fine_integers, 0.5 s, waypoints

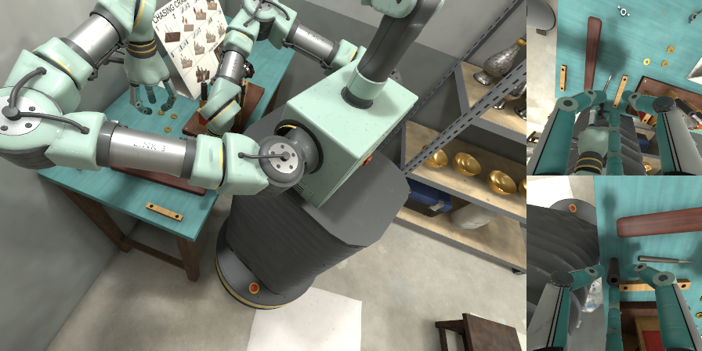R 242 175 865, 0 0 -100, 99 -10 0, 34, tips 0 -25 146, 22 12 147, -22 12 146. L 406 248 1029, 0 0 -100, 95 -30 0, 27, tips 0 21 146, 18 -11 146, -19 -11 146. Base. Camera -83 478 1522, 27 -50 -83, -71 -68 18
24179,17508,86452,23320,21041,51,3354,0,-2464,14630,2158,1223,14650,-2160,1232,14642,40605,24810,102872,25318,18537,-43,2687,0,2115,14620,1825,-1083,14619,-1911,-1079,14631,0,0,0

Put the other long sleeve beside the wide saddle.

24206,17543,86420,23312,21044,54,205,0,-1416,14593,1062,596,14659,-1113,605,14650,40606,24809,102877,25315,18534,-42,2707,0,2071,14619,1793,-1100,14614,-1917,-1092,14627,-8,12,2
